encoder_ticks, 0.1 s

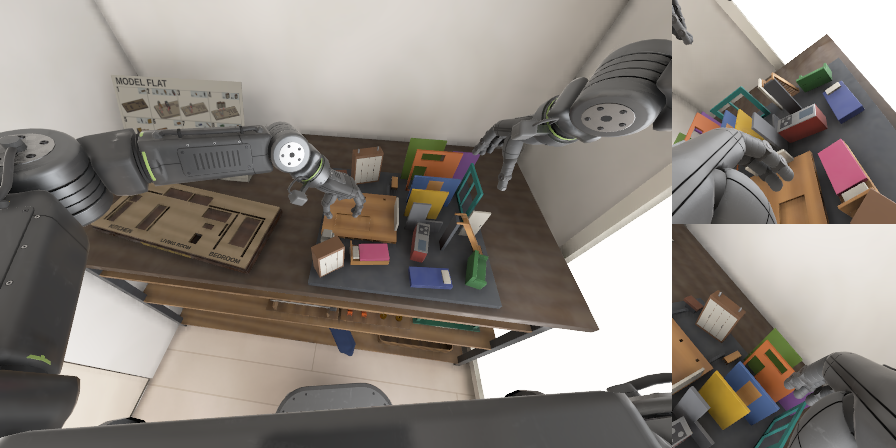R joints -10 132 5 123 92 -35 52, 477 -311 291, 0 0 -100, 100 0 0, 81, tips 13 -10 103, 18 89 104, 3 90 105, -11 90 102, -24 88 86. L joints 93 26 -101 96 103 -44 -19, 487 -39 164, -1 0 -100, -13 99 0, 43, tips 13 -11 104, 20 -67 105, 5 -67 105, -8 -33 56, -18 -33 51. Torso joints 705. Base. Camera 129 -5 588, 61 -3 -79, -6 -100 0
1938,3548,2105,3446,3089,1651,2644,81,13,-10,103,18,89,104,3,90,105,-11,90,102,-24,88,86,3102,2342,897,3140,3218,1547,1837,43,13,-11,104,20,-67,105,5,-67,105,-8,-33,56,-18,-33,51,705,0,0,2048

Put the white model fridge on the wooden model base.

1938,3548,2105,3446,3089,1651,2643,81,13,-10,103,18,89,104,3,90,105,-11,90,102,-24,88,86,3064,2311,928,3098,3267,1506,1701,44,13,-11,104,20,-68,105,5,-67,105,-8,-34,56,-18,-34,50,705,0,0,2048
